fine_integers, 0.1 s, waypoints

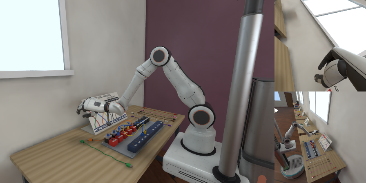R 796 169 198, 83 1 -55, 42 64 64, 8, tips 22 45 177, 22 88 178, 9 62 105, -14 57 94, -30 56 84. Base. Camera 6 700 533, 52 -83 -19, -85 -53 2
79552,16872,19848,9343,19963,5072,847,2156,4506,17676,2208,8791,17816,913,6175,10521,-1415,5690,9378,-3029,5583,8434,0,0,0

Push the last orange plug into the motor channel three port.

78718,17181,19205,3679,21662,6585,852,2141,4506,17698,2188,8825,17821,906,6171,10526,-1425,5694,9398,-2953,5596,8406,34,65,-6
